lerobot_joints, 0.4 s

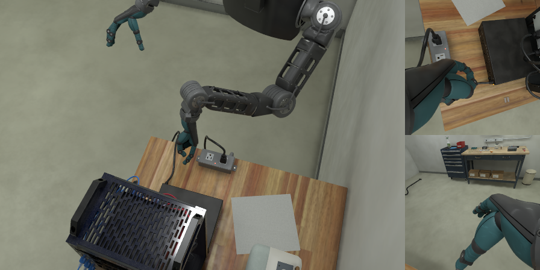R joints -13 128 32 132 80 -76 150, 493 -282 319, 54 25 -80, 32 -95 -8, 96, tips 15 -12 123, 21 106 124, 4 106 125, -13 107 122. L joints 50 -1 -34 83 13 -104 161, 666 17 136, 67 -47 -58, 18 -65 74, 0, tips 33 -78 94, 29 -110 121, 5 -41 64, -10 -38 59. Torso joints 366. Camera 1177 496 1395, -42 -29 -86, -54 84 -2
{"right_j1.pos": -13.0, "right_j2.pos": 127.6, "right_j3.pos": 32.3, "right_j4.pos": 132.0, "right_j5.pos": 79.7, "right_j6.pos": -75.9, "right_j7.pos": 150.0, "right_grip.pos": 100, "right_thumb_x.pos": 14.9, "right_thumb_y.pos": -12.0, "right_thumb_z.pos": 123.1, "right_index_x.pos": 21.1, "right_index_y.pos": 105.6, "right_index_z.pos": 124.2, "right_middle_x.pos": 3.9, "right_middle_y.pos": 106.3, "right_middle_z.pos": 125.3, "right_ring_x.pos": -12.6, "right_ring_y.pos": 106.7, "right_ring_z.pos": 121.6, "left_j1.pos": 49.8, "left_j2.pos": -0.9, "left_j3.pos": -33.9, "left_j4.pos": 82.5, "left_j5.pos": 12.6, "left_j6.pos": -104.1, "left_j7.pos": 161.4, "left_grip.pos": 0, "left_thumb_x.pos": 32.7, "left_thumb_y.pos": -78.2, "left_thumb_z.pos": 94.4, "left_index_x.pos": 28.8, "left_index_y.pos": -109.7, "left_index_z.pos": 121.1, "left_middle_x.pos": 5.3, "left_middle_y.pos": -40.5, "left_middle_z.pos": 63.8, "left_ring_x.pos": -10.4, "left_ring_y.pos": -37.8, "left_ring_z.pos": 59.2, "t1.pos": 366.4}

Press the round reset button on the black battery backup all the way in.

{"right_j1.pos": -13.0, "right_j2.pos": 127.6, "right_j3.pos": 32.3, "right_j4.pos": 132.0, "right_j5.pos": 79.6, "right_j6.pos": -75.9, "right_j7.pos": 150.0, "right_grip.pos": 100, "right_thumb_x.pos": 14.9, "right_thumb_y.pos": -12.0, "right_thumb_z.pos": 123.1, "right_index_x.pos": 21.1, "right_index_y.pos": 105.6, "right_index_z.pos": 124.3, "right_middle_x.pos": 3.9, "right_middle_y.pos": 106.3, "right_middle_z.pos": 125.3, "right_ring_x.pos": -12.6, "right_ring_y.pos": 106.7, "right_ring_z.pos": 121.6, "left_j1.pos": 54.5, "left_j2.pos": -1.6, "left_j3.pos": -38.9, "left_j4.pos": 65.6, "left_j5.pos": 16.2, "left_j6.pos": -90.7, "left_j7.pos": 162.4, "left_grip.pos": 0, "left_thumb_x.pos": 33.4, "left_thumb_y.pos": -77.6, "left_thumb_z.pos": 95.1, "left_index_x.pos": 28.7, "left_index_y.pos": -109.7, "left_index_z.pos": 121.0, "left_middle_x.pos": 5.2, "left_middle_y.pos": -39.8, "left_middle_z.pos": 64.5, "left_ring_x.pos": -10.3, "left_ring_y.pos": -37.8, "left_ring_z.pos": 59.1, "t1.pos": 366.9}
